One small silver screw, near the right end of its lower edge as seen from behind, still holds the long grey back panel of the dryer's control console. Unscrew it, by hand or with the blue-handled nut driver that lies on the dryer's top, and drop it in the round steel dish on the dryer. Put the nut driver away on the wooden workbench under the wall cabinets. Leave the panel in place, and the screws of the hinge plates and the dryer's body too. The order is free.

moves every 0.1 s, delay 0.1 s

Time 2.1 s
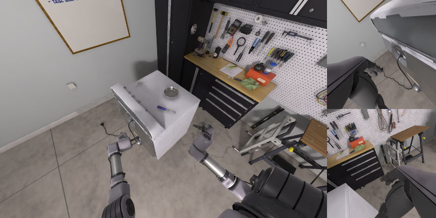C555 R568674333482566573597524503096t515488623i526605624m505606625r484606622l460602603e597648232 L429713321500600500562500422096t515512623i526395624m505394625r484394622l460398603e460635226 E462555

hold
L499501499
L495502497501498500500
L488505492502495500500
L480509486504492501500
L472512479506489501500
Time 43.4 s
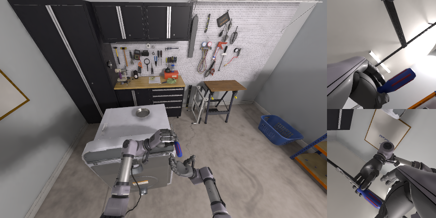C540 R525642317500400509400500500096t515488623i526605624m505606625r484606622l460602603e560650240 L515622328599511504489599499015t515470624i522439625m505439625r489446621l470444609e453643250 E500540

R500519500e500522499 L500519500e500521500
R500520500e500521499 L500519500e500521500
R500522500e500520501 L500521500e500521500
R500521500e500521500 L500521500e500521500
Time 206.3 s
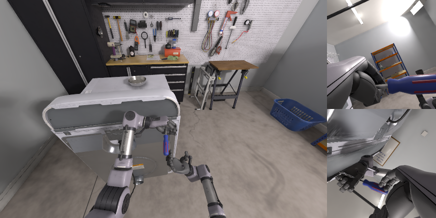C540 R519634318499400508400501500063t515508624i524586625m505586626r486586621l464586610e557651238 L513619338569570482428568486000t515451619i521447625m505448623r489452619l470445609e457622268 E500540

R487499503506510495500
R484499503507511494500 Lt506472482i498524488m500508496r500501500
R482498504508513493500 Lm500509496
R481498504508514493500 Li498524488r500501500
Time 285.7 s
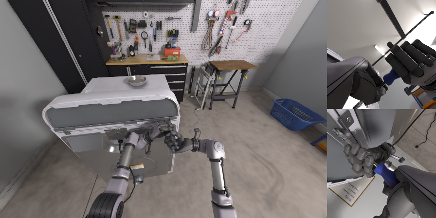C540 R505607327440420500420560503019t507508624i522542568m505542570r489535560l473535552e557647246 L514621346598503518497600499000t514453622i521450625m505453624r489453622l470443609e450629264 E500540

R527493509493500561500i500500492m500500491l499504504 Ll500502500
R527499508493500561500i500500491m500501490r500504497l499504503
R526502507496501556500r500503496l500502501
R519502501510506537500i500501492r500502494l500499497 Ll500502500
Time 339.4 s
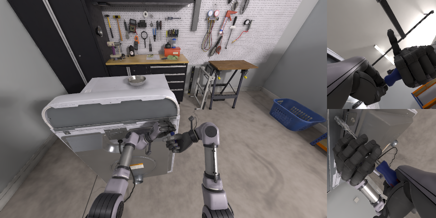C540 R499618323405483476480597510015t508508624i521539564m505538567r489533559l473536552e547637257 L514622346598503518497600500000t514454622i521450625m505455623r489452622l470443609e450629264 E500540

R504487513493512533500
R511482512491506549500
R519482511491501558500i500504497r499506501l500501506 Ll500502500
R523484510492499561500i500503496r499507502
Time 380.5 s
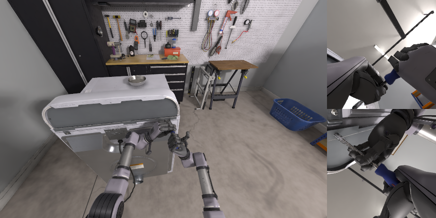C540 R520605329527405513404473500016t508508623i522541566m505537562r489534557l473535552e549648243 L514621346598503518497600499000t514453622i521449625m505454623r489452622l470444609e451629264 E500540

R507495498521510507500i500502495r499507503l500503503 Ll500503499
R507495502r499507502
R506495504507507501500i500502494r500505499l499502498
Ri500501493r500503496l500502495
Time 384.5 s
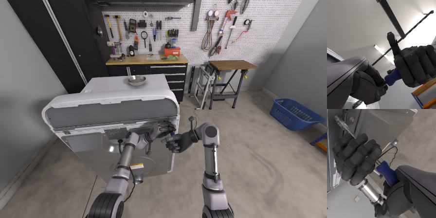C540 R499618323405482476479597510000t511525624i521538563m505539569r489533559l473535553e548637257 L514622346598503518497600500000t514453622i521449625m505455623r489452622l470443609e450629264 E500540

Ri501506501m500502494r499506501l500501501 Ll500501500
Ri501506501m500501492r499506501l500502501
hold
Ll500501500
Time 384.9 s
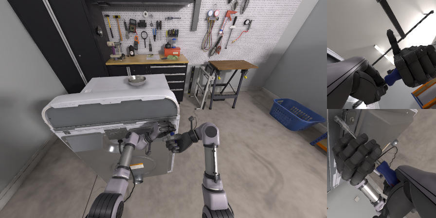C540 R499618323405482475479597510017t509508624i521541566m505538567r489534562l473536555e548637257 L514622346598503518497600499000t514453622i521449625m505455623r489452622l470442609e450629264 E500540

Ri500501494m500504497r500503495l500500499
Ri500501492m500505499r500503494l500500498
R497499506504496502500i500501491r500503494l500500497 Ll500502500
R498496510501505507500i500501492m500506500
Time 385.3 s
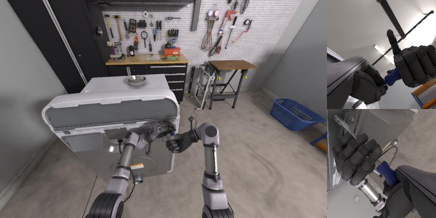C540 R499618323405482475479597509016t508508624i521540565m505537566r489534561l473536555e548636257 L514622346598503518497600499000t514453622i521449625m505455623r489452622l470442609e450629264 E500540

R499493514497513515500
R504487514494512532500i500502494r500504497 Ll500503499
R512482513492507549500
R521482512492503557500
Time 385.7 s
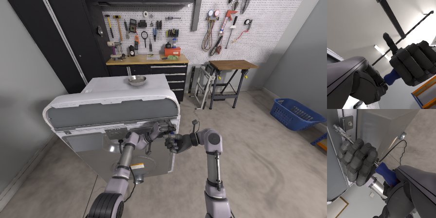C540 R499613325409459492458591508016t508508624i521539564m505539567r489533558l473536552e552643251 L514621346598503518497600500000t514453622i521449625m505454623r489452623l470443609e451629264 E500540

R525484511492501560500 Ll500501500
R525489511493500562500i500503497m500500494r500505500l500500503
R526493511494500562500m500500491r499506501l500501505 Ll500501500
R527498510495501561500i500504498m500500490r499506501l500502505
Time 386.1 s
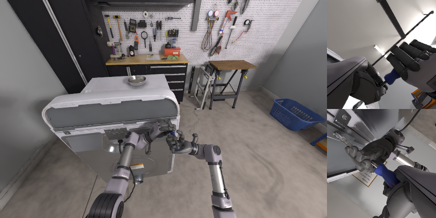C540 R510605328468406505405532500018t508508624i521540565m505542569r489535560l473536554e557649242 L514621346598503518497600500000t514453622i521449625m505454623r489452622l470443609e451629264 E500540

R526502509498502558500i500502495m500501490 Ll500501500
R518501503511506539500i500501492r500502494l500501499
R511498497523511518500i500500491m500503494r500501491l500500494
R508495498521511506500 Ll500502499
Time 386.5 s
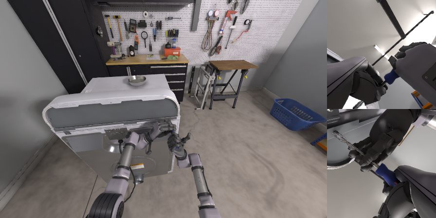C540 R521606329538408509408462500017t508507624i522542567m505537560r489538564l473537559e547646246 L514621346598503518497600499000t514453622i521449625m505454623r489452623l470444609e451629264 E500540

Ri500501496m500505505r500501493l500499494
Ri500503495m500507503r500501491l500500493
Rm500508503l500501493 Ll500501500
R506493505506506501500i500502494m500508503r500501491l500502493
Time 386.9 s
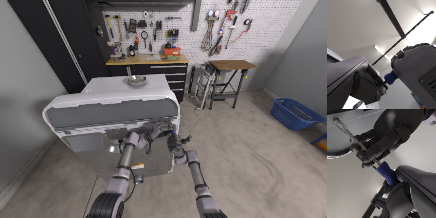C540 R522606327542409496409458499017t508508624i521540565m505538565r489535562l473536555e546641252 L514621346598503518497600500000t514453622i521449625m505454623r489452623l470444609e451629264 E500540

R505494508499504500500r500502491 Ll500501500
R504496511490503498500l500501497
R502499513486502497500 Ll500502500
R502503513485502496500
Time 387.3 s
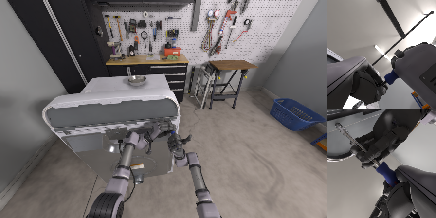C540 R522606328541409506409459502018t508508624i521541565m505540568r489533558l473537551e546646246 L514621346598503518497600500000t514453622i521448625m505454623r489452622l470444609e451629264 E500540

R502504511490503496500i500502496m500501491r499507503l500499507
R503504509496504497500i500502495m500500490 Ll500503499
Rm500500491l500499508 Ll500503499
Ri500501493m500502493r499507503l500502506
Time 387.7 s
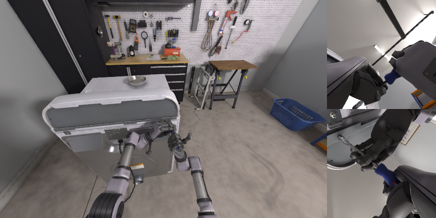C540 R522606330539410520408461506019t508507624i522541566m505541568r489535560l473535555e546650239 L514621346598503518497600500000t514453622i521448625m505454623r489452622l470444609e451629264 E500540

Rt499497500i500501492m500500490r499506501l499503502 Ll500502500
Rt502510501l499503498
Rt505528500i500501492m500501491r500503496l500501494
Rt507536498m500502493r500502493l500501492 Ll500503499
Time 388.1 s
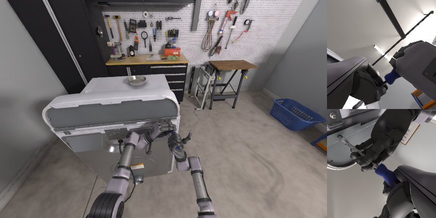C540 R522606330540410520408461506016t508508624i522541566m505538564r489537564l473536559e546650239 L514621346598503518497600500000t514453622i521448625m505454623r489452622l470444609e451629264 E500540

Rt508538491i500501491m500503495r500501491l500501492
Rt509538482m500505498r500502491l500501493
Rt509535477i500501493m500506502r500502492l499502494 Ll500503499
Rt507527477i500502493m500508503r500503495l499503497
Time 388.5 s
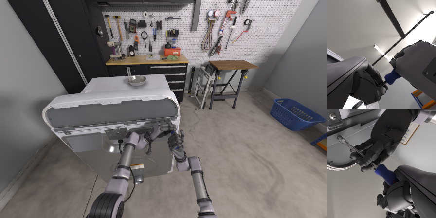C540 R522606330539410520408461506000t518555616i521540564m505537563r489534559l473535552e546650239 L514621346598503518497600500000t514453622i521449625m505454623r489452622l470444609e451629264 E500540

Rt506523478i500502494m500508503r500504498l499504501
Rm500508503r500506501l499504503
Rt506520481i500501493m500507501r499507503l499504504
Ll500502500
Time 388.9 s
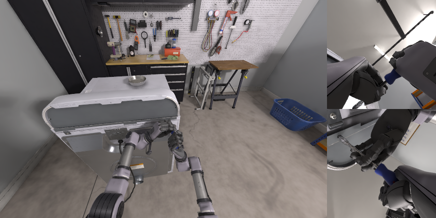C540 R522606330539410520408461506000t520564607i522541565m505540567r489535560l473536553e546650239 L514621346598503518497600500000t514453622i521448625m505454623r489452622l470444609e451629264 E500540

hold
Lt505473484i498519491m500506496r500505497
Lt502490496i499507498m500502499r500502499l500501500
Lt500501500i500500499m500499500r500499500l500500499
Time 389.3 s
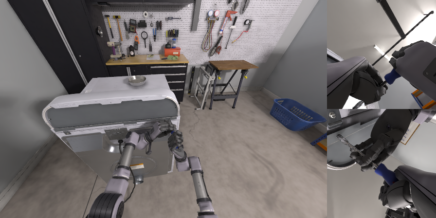C540 R522606330540410519408461505000t520564607i522541565m505541568r489537563l473538555e546650239 L514621346598503518497600500000t514453622i521448626m505454623r489452622l470445609e451629264 E500540

Li500501499l500499500
Li500501499m500499500r500500499
Lt499501500i500500499m500499500r500501499l500498500
Lt499503500i500499500m500497500r500499499l499497500
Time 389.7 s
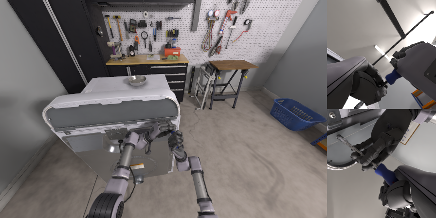C540 R522606330539410520408461505000t520564607i522541565m505541568r489537563l473538556e546650239 L514621346598503518497600499000t515455622i521446626m505453624r489449623l470444609e451629264 E500540

Lt498509501i501494500m500490500r499494499l499494500
Lt499516501i501491500m500489498r499490498l499493500
Lt500517501m500484499r499487497l499493500
Lt501508501m500486500r499491499l499496500
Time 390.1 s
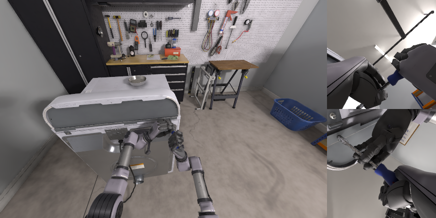C540 R523606330539410520408462505000t520564607i522541565m505541569r489537563l473537555e547650239 L512620346598503518497600499008t514464623i522440626m505443624r488442622l469438609e450630264 E500540

Lt501500501m500495502r500497500l500499500
Lm500503501r500501501
hold
L500498503t500499500r500501500
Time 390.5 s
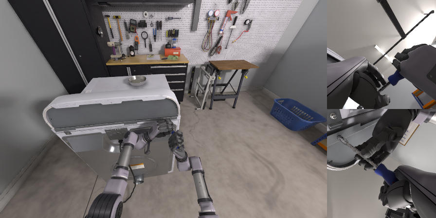C540 R523606330538410520408462505000t520564607i522541565m505541569r489537563l473537555e547650239 L512620346598503518497600499022t515472625i522436626m505433625r488434621l468434609e450630264 E500540

L497498502
L493498502
L489499501
L486499501500499500500
